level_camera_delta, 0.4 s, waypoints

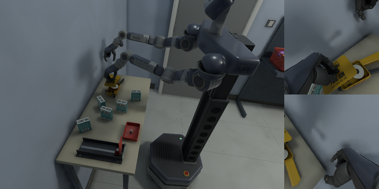R -224 680 1223, 0 100 0, -97 0 -24, 28, tips 15 17 125, 15 77 126, 6 43 74, -10 41 66, -21 39 59. L -176 702 986, 0 100 0, 99 0 -14, 10, tips 15 -37 125, 22 -61 125, 4 -61 125, -12 -56 122, -28 -58 109. Base. Camera 844, 4 65 76, 100 -7 0

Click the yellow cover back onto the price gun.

R500499500500500500501t500500500m500500500r500500499l500500500 L502551516500500500490t502489497i499507498m500504498r500500500l500500500 B500500500
